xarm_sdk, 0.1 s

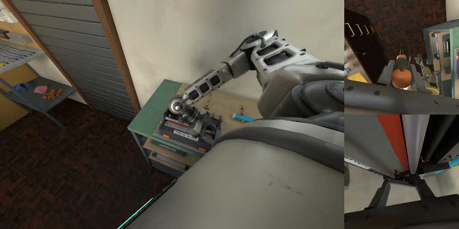R 169 -321 82, -72 -40 -57, 49 -87 -2, 54. L 336 250 371, 0 0 -100, 0 -100 0, 33. Base. Head -38 51. Camera 100 -45 502, 50 -38 -78, -61 -79 0
right.set_servo_cartesian([169.0, -320.6, 82.1, -178.3, 55.3, 30.8])
right.set_gripper_position(419)
left.set_servo_cartesian([335.8, 250.0, 370.6, -179.9, 0.2, 0.3])
left.set_gripper_position(254)
base.move(0.0, 0.0, 0.0)
head.move(-37.6, 51.2)

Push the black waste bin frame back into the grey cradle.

right.set_servo_cartesian([170.0, -323.7, 77.1, -180.3, 55.4, 30.2])
right.set_gripper_position(346)
left.set_servo_cartesian([336.0, 249.3, 370.6, -179.8, 0.2, 0.3])
left.set_gripper_position(2)
base.move(0.0, -0.1, 0.0)
